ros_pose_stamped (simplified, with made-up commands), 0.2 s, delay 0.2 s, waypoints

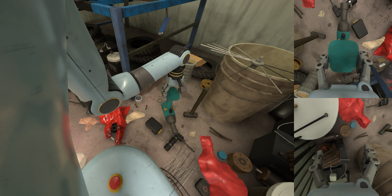R 619 -224 331, -3 8 -100, 10 99 8, 104. L 492 273 254, 1 -6 -100, -86 52 -4, 65. Head 52 50. Camera 150 61 684, 40 51 -76, 78 -62 0
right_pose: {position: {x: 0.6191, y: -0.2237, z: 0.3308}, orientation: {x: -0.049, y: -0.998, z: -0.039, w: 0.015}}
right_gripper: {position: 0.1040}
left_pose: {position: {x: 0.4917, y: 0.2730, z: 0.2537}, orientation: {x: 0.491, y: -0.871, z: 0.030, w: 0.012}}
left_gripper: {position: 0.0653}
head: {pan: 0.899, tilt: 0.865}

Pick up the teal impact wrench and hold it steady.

right_pose: {position: {x: 0.5718, y: -0.1269, z: 0.3168}, orientation: {x: -0.248, y: -0.941, z: -0.195, w: 0.118}}
right_gripper: {position: 0.1010}
left_pose: {position: {x: 0.4844, y: 0.2169, z: 0.2767}, orientation: {x: 0.148, y: -0.985, z: 0.092, w: -0.003}}
left_gripper: {position: 0.0554}
